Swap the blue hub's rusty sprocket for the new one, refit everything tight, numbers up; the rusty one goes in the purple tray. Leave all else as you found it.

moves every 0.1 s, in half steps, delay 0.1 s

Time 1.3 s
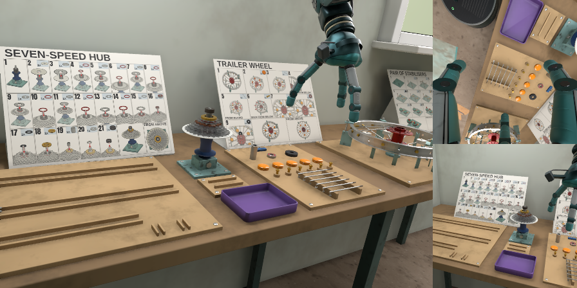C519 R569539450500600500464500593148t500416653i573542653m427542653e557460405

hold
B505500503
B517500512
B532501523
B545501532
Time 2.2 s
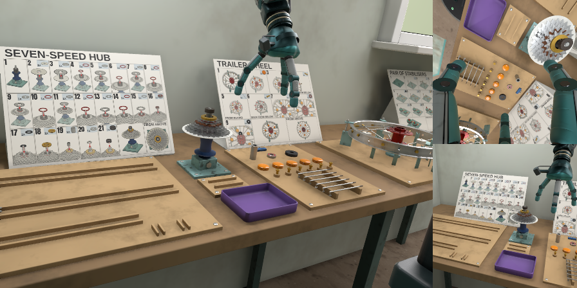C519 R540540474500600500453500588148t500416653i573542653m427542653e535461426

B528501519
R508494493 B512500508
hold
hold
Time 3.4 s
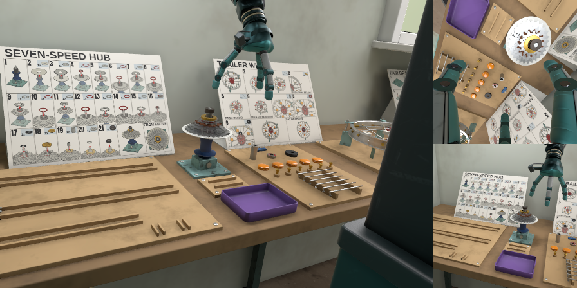C519 R526539483500600500448500585148t500416653i573542653m427542653e523461436

hold
hold
hold
hold
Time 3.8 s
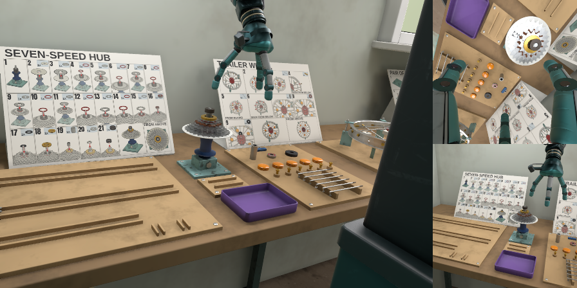C519 R526539483500600500448500585148t500416653i573542653m427542653e523461436

hold
hold
hold
hold
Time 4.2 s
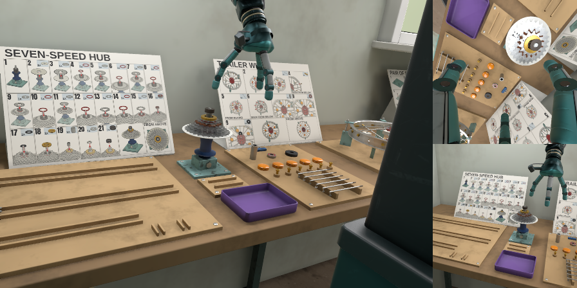C519 R526539483500600500448500585148t500416653i573542653m427542653e523461436

R500490500e500490500
R500474500e500476500
R500466500e500466500
R501472498e500470500
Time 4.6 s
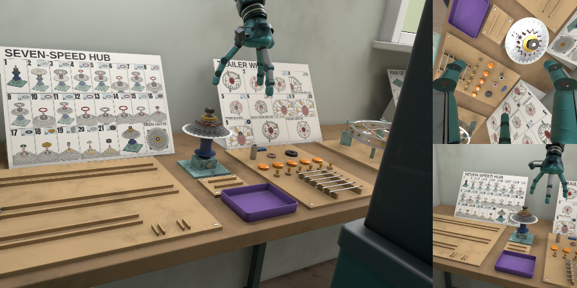C519 R526535483500600500448500585148t500416653i573542653m427542653e523458436

R501486498e500486500
R500496500
hold
hold
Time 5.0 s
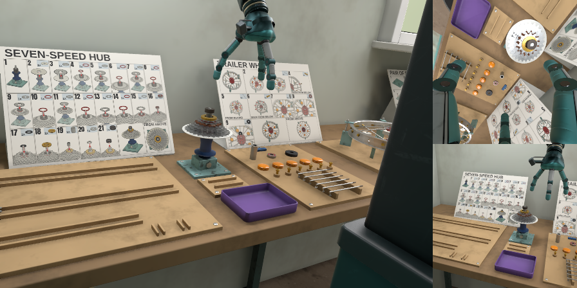C519 R526533483500600500448500585148t500416653i573542653m427542653e523454436

hold
R496506512507512499500t500502500i498499500m502499500
R492514523516524499500t500508500i493496500m507496500
R490520527519528499500t500512500i490494500m510494500
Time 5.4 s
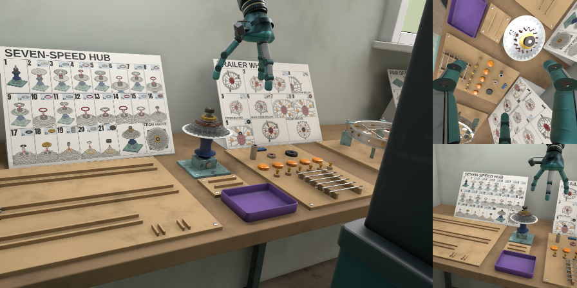C519 R526534485500600504453497588148t500417653i571541653m429541653e523456436

R490516527519530499500t500510500i491495500m509495500
R492516523516530499500t500508500i491495500m509495500
R492512523515530501500t500505500i491495500m509495500
R493514521515530501500t500505500i491495500m509495500
